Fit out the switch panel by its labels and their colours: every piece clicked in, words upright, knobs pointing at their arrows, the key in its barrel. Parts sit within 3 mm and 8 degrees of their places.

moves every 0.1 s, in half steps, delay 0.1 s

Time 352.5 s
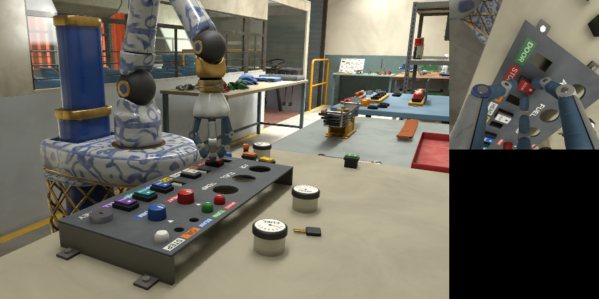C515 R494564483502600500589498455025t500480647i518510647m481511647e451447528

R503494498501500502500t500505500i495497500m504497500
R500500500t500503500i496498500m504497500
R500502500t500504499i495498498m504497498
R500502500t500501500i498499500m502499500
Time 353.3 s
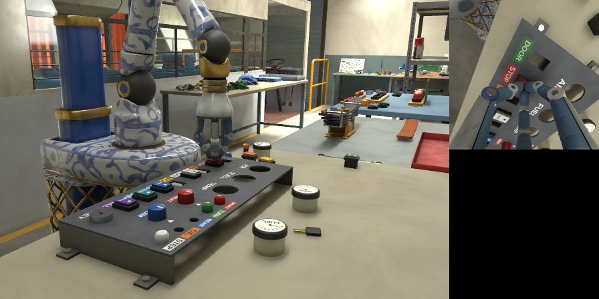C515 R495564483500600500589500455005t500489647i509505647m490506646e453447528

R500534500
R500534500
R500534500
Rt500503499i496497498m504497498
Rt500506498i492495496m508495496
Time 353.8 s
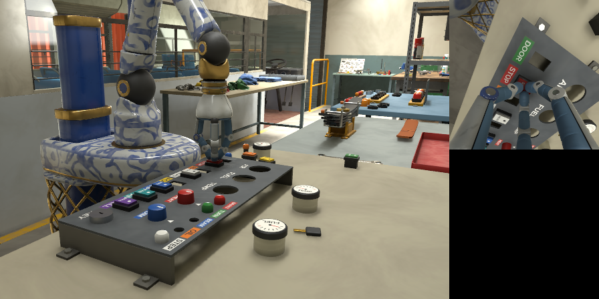C515 R495565483501600500589499455005t500489646i509505646m490506646e453447527

R503530500t500507497i490494495m510494495
R508504504m507495496
R513480515t500504499i494496497m506496497
R527474545t500498500i500500499m500500499
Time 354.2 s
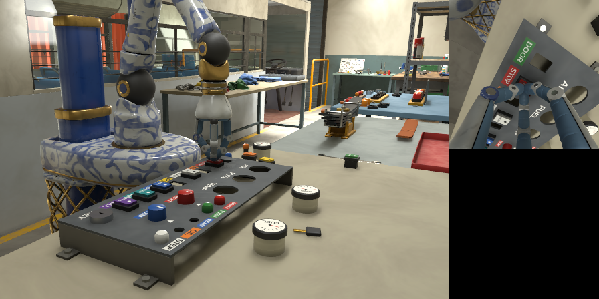C515 R494565484500600500589500455000t500492644i506503644m493503644e453448527

R538480574t500487502i511506502m489506502
R552492593t500480502i518511502m482511502
R559498603500498500500t500483501i517510502m483510502
R560502607t500490500
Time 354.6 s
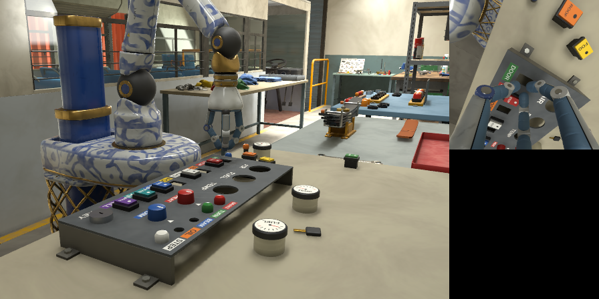C515 R502561497500600500589500455020t500480646i514508646m485508645e450446532

R558506606
R552512593
R543522577
R528530549
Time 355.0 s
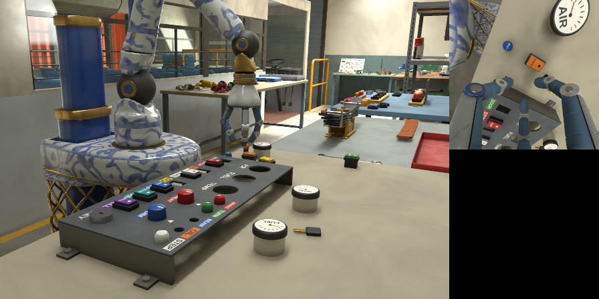C515 R514563519499600499590500456042t500470646i525514646m474515646e455447536

R512532523
R503520508
hold
hold
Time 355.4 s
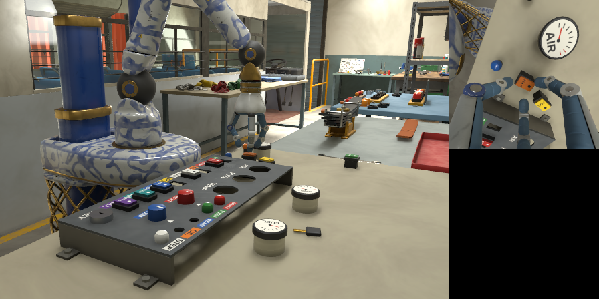C515 R518568526500600500590500456043t500470646i525515646m474515646e461448536

hold
hold
R499510498
R499520498
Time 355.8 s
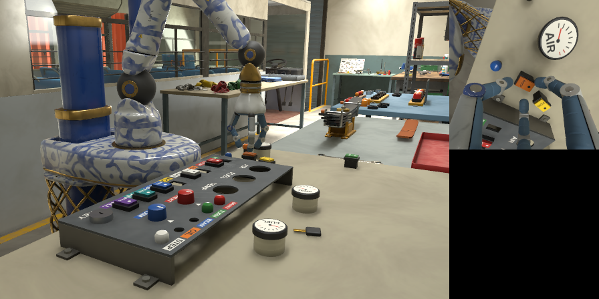C515 R518569526500600500590500456043t500470646i525515646m474515646e460448536

R499526498
R499528498t500502500i498499500m502499500
R500522500t500504500i496498500m504498500
R500516500i496498500
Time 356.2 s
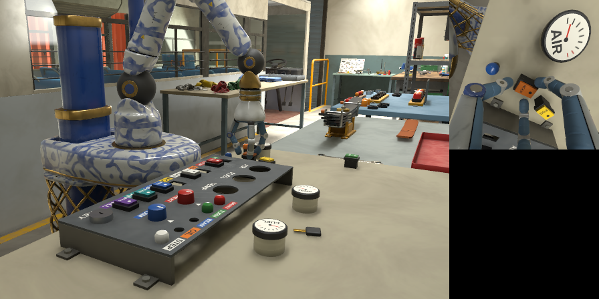C515 R518573526500600500590500456042t500471646i525514646m474514646e464450535

Rt500504500i496498500m504498500
Rt500504500i496497500m504498500
Rt500504500i496497500m504498500
Rt500499500i500499500m501500500
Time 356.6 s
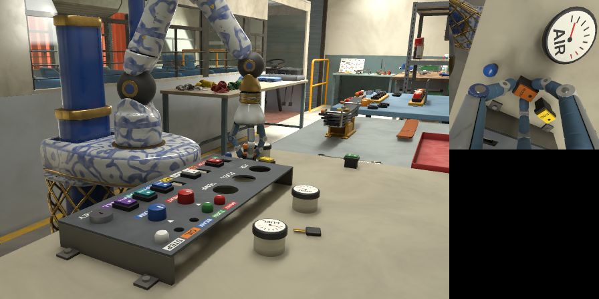C515 R518575526500600500590500456032t500476646i520512647m479512646e466450535

Rt500502499i496498498m504498498
Rt500506498i491496496m508495496
R500496500t500509497i489494495m510494495
R500484500
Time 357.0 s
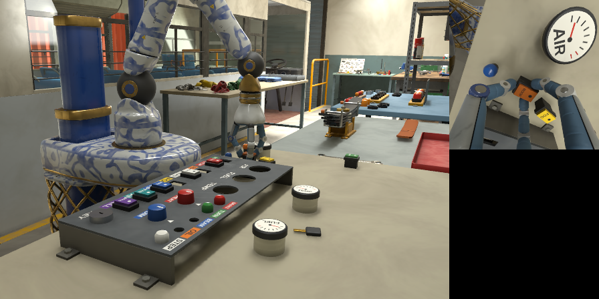C515 R517575526500600500590500456029t500477646i519511646m480511646e466450535

R499470498t500507497m510495496
R493450487
R484434474
R470434450500502500500i490495495
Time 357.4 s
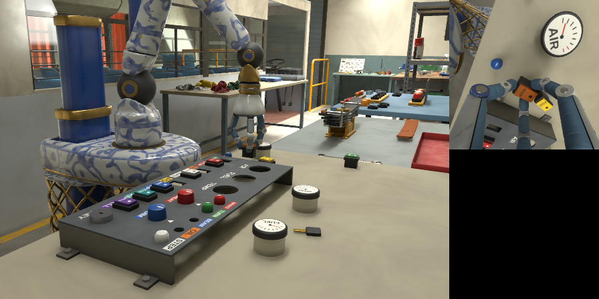C515 R517567524500600500590500456028t500478646i519511646m480511646e460448536

R458442427
R449458408
R445474399500502503500
R443488396500504503500
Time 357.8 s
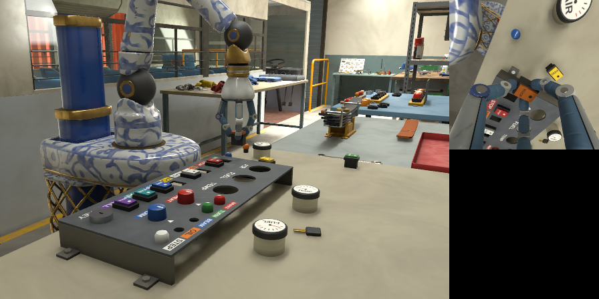C515 R508556508501600501589500455028t500478646i519511646m480511646e448446536

R440496393
R440502393498502501500
R444508397498502501500
R449514408498502501500
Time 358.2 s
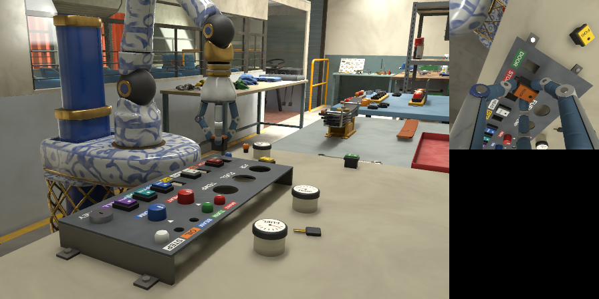C515 R497555488500600501588500453028t500478646i519511646m480511646e447446532

R459520426
R475526454
R488530477
R496520491
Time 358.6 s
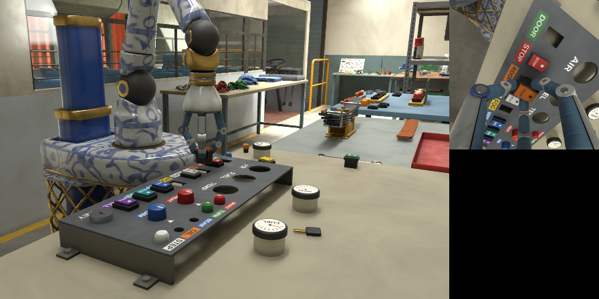C515 R488559473500600501588500453028t500478646i519511646m480511646e451447526

hold
hold
hold
hold
hold
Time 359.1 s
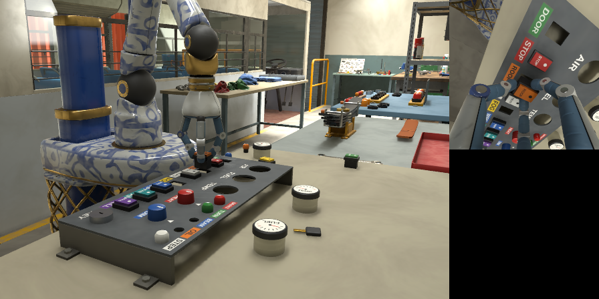C515 R488562472500600500588500452028t500478646i519511646m480511646e453448524

Ri490496496
hold
hold
R501504502498500501500
R501508502497500502500
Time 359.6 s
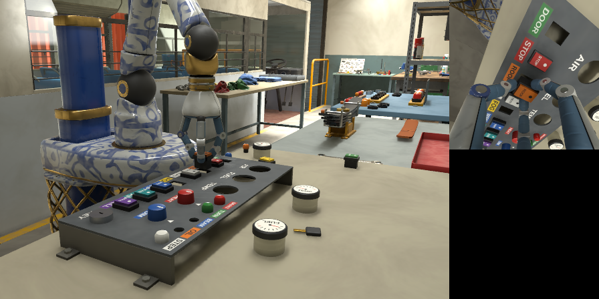C515 R488562472500600500588500452028t500478646i518511646m480511646e453448525

R501510502
R500510503
R498510501
R500510500
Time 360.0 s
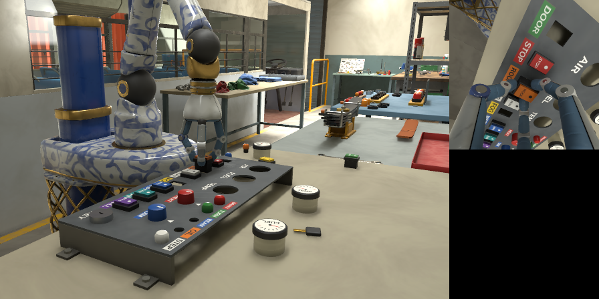C515 R488564472499600499588500452028t500478646i518511646m480511646e454448524

hold
hold
hold
R500506500
R500512500
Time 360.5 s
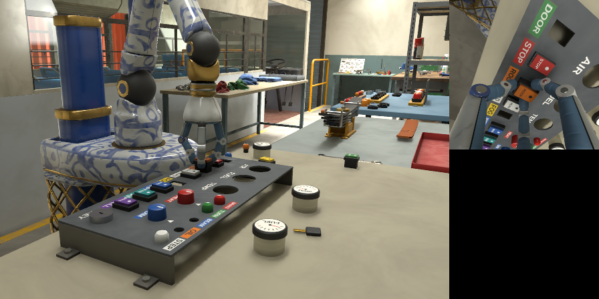C515 R488565472499600499588500452028t500478646i518511646m480511646e454448524

R500512500
R500510500t500505498i492497497m508497497
Rt500502499i497499499m503499499
Rt500499500i501500500m499500500
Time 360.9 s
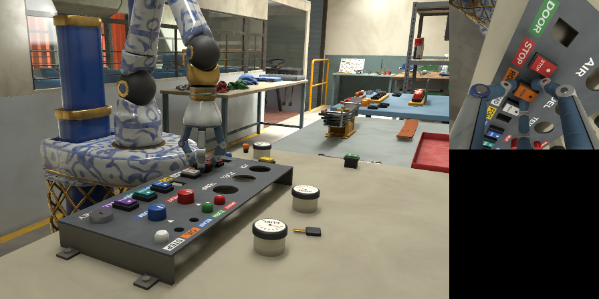C515 R488568472499600499588500452028t500478646i519511646m480511646e456449522

Rt500499500i501500500m499500500
Rt500498500i501501500m499501500
Rt500497500i502501500m498501500
hold
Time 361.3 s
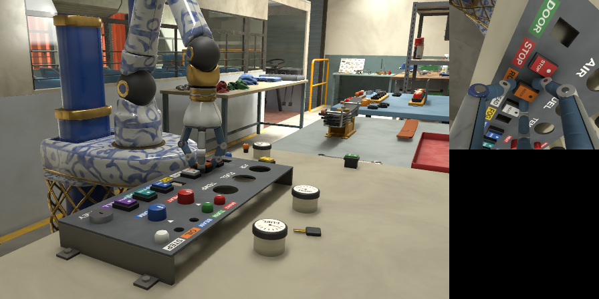C515 R488568472499600499588500452032t500476646i520512646m478512646e456449522

Rt500499500
R500498500t500499500i502501500m499501500
R500488500t500498500i503501500m499501500
R500478500t500501501i498499500m502499500
R502476499502500499500t500507501i492495500m507496500
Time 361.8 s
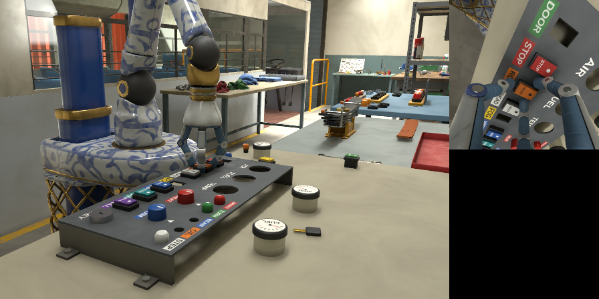C515 R488567472499600499588500452037t500473646i523513646m476513646e455449523

R502480496503500498500t500511500i490494500m510495500
R502488496t500512500i490494500m510495500
Rt500502499i498499499m502499499
Rt500504498i494497497m506497497
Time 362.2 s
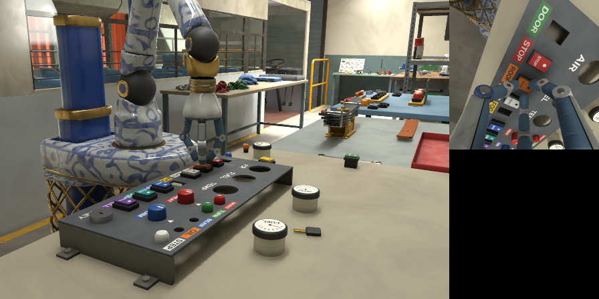C515 R488563472500600500588500452021t500481646i516509647m483510647e453448524

Rt500504500i497498500m504498500
Rt500503501i498499501m502499501
R500502500t500502501i499499501m501499501
Rt500502499i497498499m502498499
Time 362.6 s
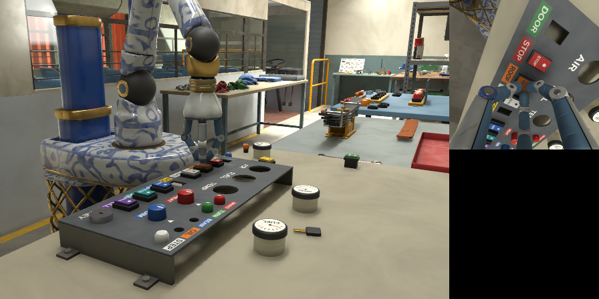C515 R488563472500600500588500452009t500487646i511506646m489507646e453448524

R500504500t500505497i493496496m507496496
R500510500t500501500i499500500m501500500
R500518500t500502500i498499499m502499499
R500526500t500504498i494497497m505497497
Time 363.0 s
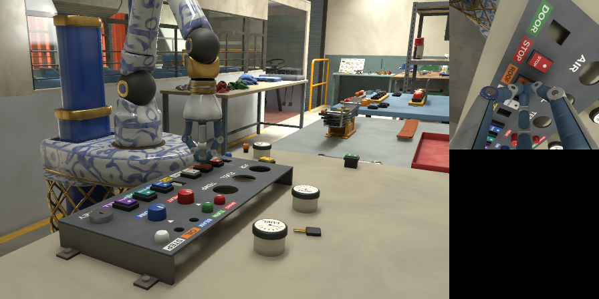C515 R488564472500600500588500452001t500491645i507504644m492504644e454448523

R500532500t500506497i492495495m508495495
R502532499
Ri494496497m506496497
hold
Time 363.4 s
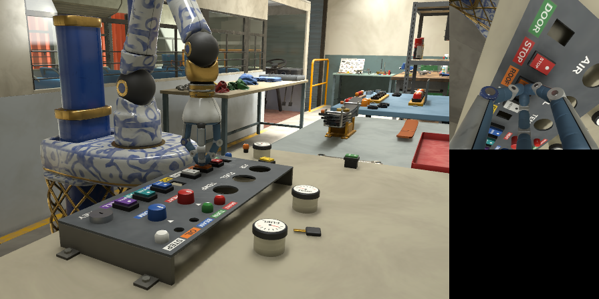C515 R488565472500600500588500452000t500492643i505504643m493504643e455448522

hold
R504530499
R504532499
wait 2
R506504505
R511478519m506497498
R520470555t500499500i499499499m502500499
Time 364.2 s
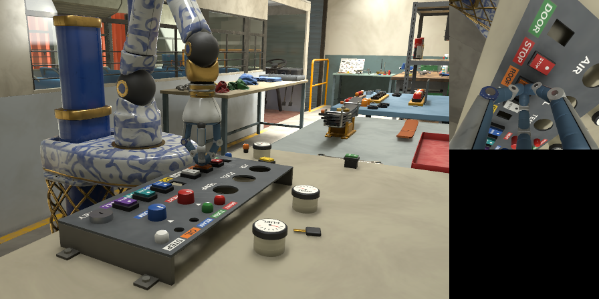C515 R488565472500600500588500452000t500492643i505504643m493504643e455449523

R527476589499502498500t500491501i508504501m493504501
R537490611t500486502i514508502m487508502
R542496620500504500500t500487503i513508503m488507503
R541498626502506499500t500493501m492505502
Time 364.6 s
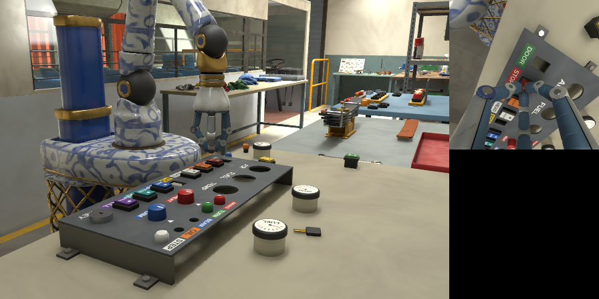C515 R494561489500600499588500452013t500484645i512507645m488507645e448446532

R542498627502506499500
R542498627503506500500t500499500
R543500629503506500500
R542500627
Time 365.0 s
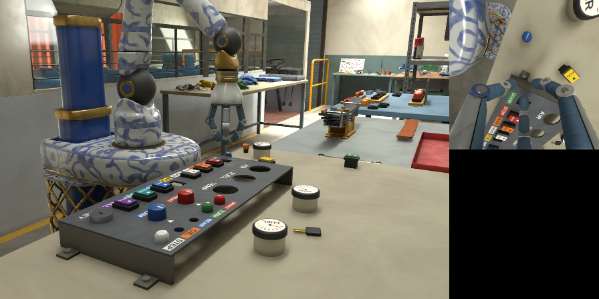C515 R503560516500600499585500448030t500477646i520512647m480512647e444445537

R544500626503504498500
R544504626503506498500
R542510625502506499500
R536522612502504499500
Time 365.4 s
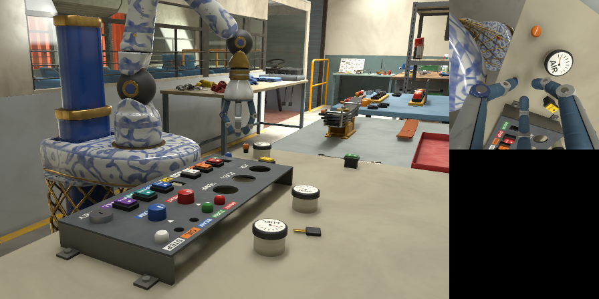C515 R511561543500600499584500445030t500476647i520512647m480512647e449446540

R530534594
R519540558504502499500
R511540526
R505524507
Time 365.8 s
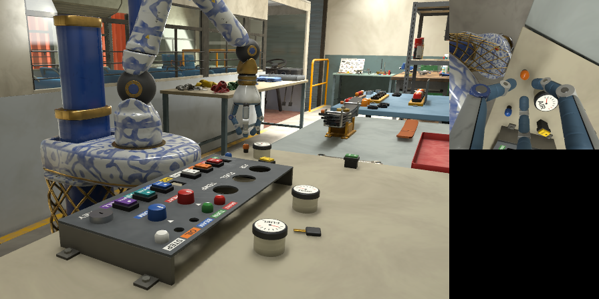C515 R517567562500600499582500443030t500476647i520512647m480512647e461448544

R501508502
hold
hold
hold
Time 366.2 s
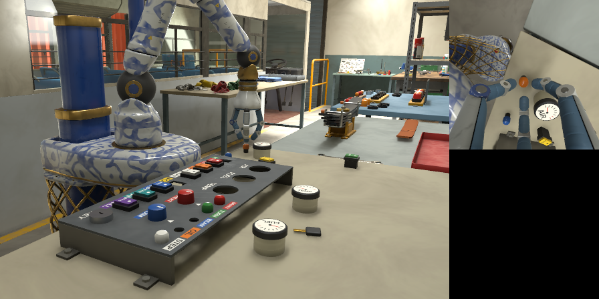C515 R518570563500600500582500443030t500476647i520512647m480512647e464449544

R497508500
R496518501
R498526501e515506511
R500528500t500503500i497498500m503499500
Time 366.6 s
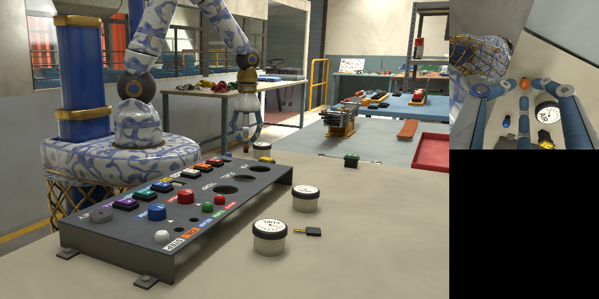C515 R517573563500600500582500443030t500476647i520512647m480512647e465450544

R500522500t500505500i495497500m504497500
R499516498t500505500m504497500
Rt500505500i495497500m505497500
Rt500505500i495497500m505497500
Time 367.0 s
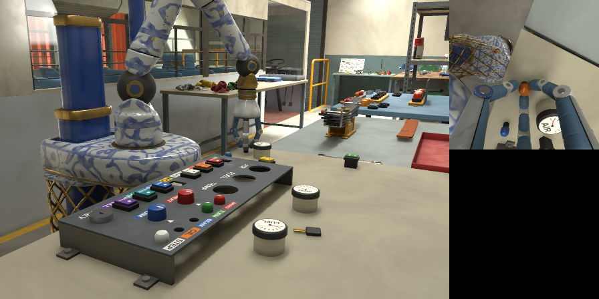C515 R517577563500600500582500443022t500481647i516510647m483510647e468451546

R500500500t500505500i497498500m503499500
Rt500502499i496498498m504498498
R500498500t500505497i492495495m508496495
R500486500t500508495i488493493m512493493
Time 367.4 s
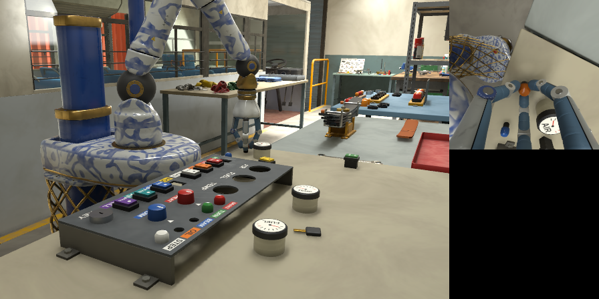C515 R517577563500600500582500443017t500484647i515508647m485509647e468451546

R499466498i488494493
R495442486
R493424470
R488422442498498501500
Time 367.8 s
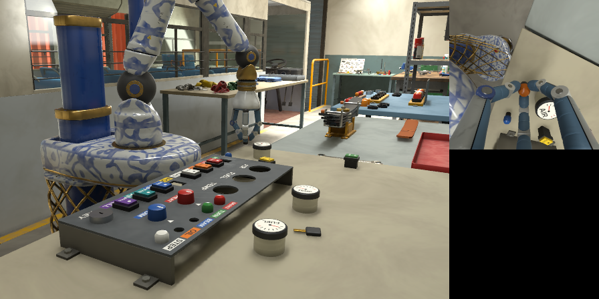C515 R517568561500600501582500443015t500484646i514507646m486508646e462449544

R483434414
R478454393500498500500
R475472383500496500500
R475486375498496501500
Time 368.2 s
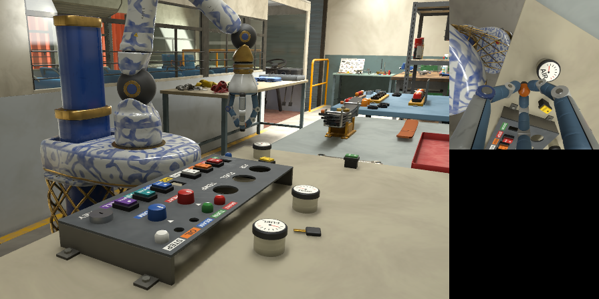C515 R514556545501600501583500444015t500484646i514507646m486508646e447445541

R475496375497496502500
R475500375498494501500
R474500374498494501500
R474500371498494501500
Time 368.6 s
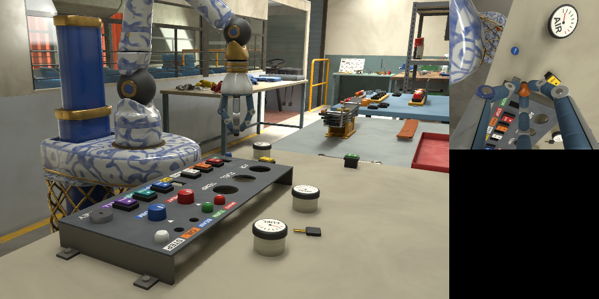C515 R508554516501600501585500448015t500484646i514507646m486508646e444445538

R475502373498494501500
R474502374497494502500
R474502374497496502500
R474500374498496501500
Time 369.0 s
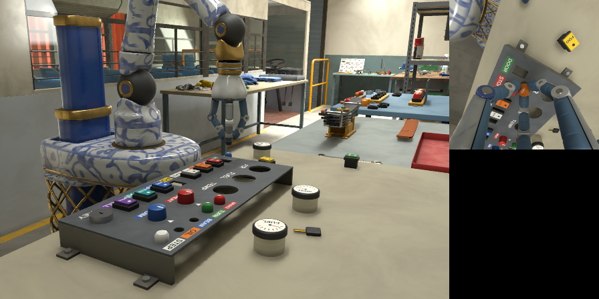C515 R503554489500600501587500452015t500484646i514507646m486508646e449446532

R474500371497494500500i488496494
R474502374497494500500
R475502375498494501500
R475502373498494501500
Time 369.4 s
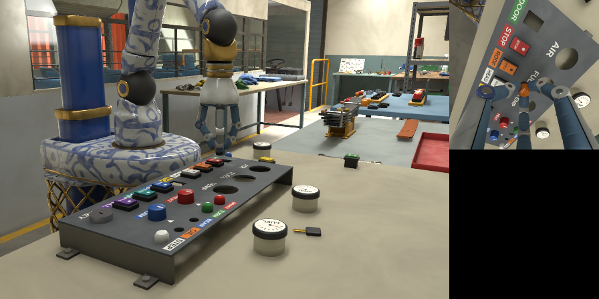C515 R497554463500600501589500455015t500484646i514508646m486508646e457449522

R474500374497494500500
R474500374497496500500
R474502374497496500500
R475502375498494501500
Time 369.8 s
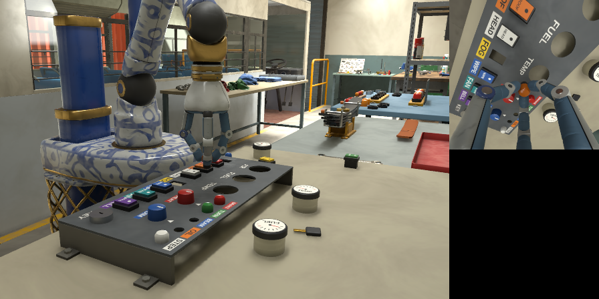C515 R492554436500600501591500458015t500484646i514508646m486508646e464457506

R475502375
R476506377497496500500
R476512377
R479522392497498500500
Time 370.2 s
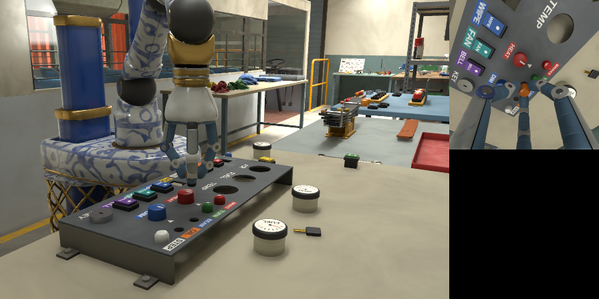C515 R487555409500600501592500462015t500484646i514508646m486508646e466470488

R483532411
R492538447497498500500
R497538475
R500524493
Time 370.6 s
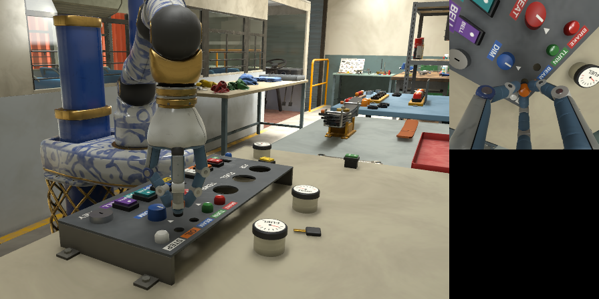C515 R484561394500600501593500463015t500484646i514508646m486508646e465488472

hold
R500500500
hold
hold
hold
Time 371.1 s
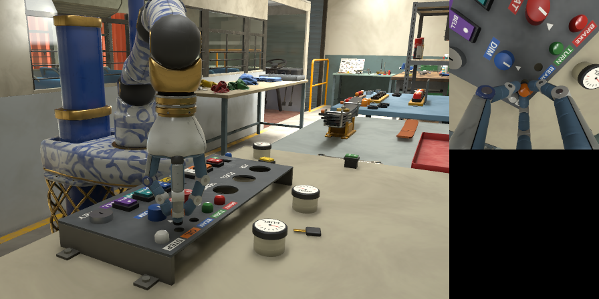C515 R484564393500600500593500463015t500484646i514508646m486508646e465489472

hold
R502506499
R503512498
R503514498
R502512499
R500510500
